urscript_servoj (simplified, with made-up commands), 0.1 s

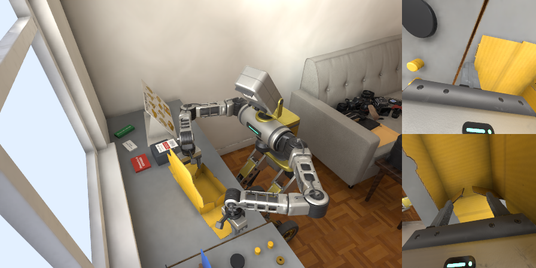R joints 94 19 -82 87 94 -99 -24, 460 -42 79, 0 1 -100, 100 4 0, 77. L joints 98 62 -99 102 90 -91 44, 438 319 13, 0 7 -100, 6 -100 -7, 0. Torso joints 239. Base. Camera 763 790 1000, -32 -71 -62, -88 47 -8
right: servoj([1.6440, 0.3308, -1.4251, 1.5123, 1.6333, -1.7362, -0.4232])
right: rq_move(76)
left: servoj([1.7116, 1.0751, -1.7241, 1.7883, 1.5769, -1.5803, 0.7677])
left: rq_move(255)
set_torso([0.239])
set_base([0.000, 0.000, 0.0000])

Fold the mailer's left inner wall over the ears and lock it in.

right: servoj([1.6202, 0.3378, -1.4447, 1.5311, 1.6154, -1.7162, -0.4175])
right: rq_move(73)
left: servoj([1.7230, 1.0682, -1.7134, 1.7857, 1.5924, -1.5954, 0.7695])
set_torso([0.238])
set_base([0.000, 0.000, 0.0002])
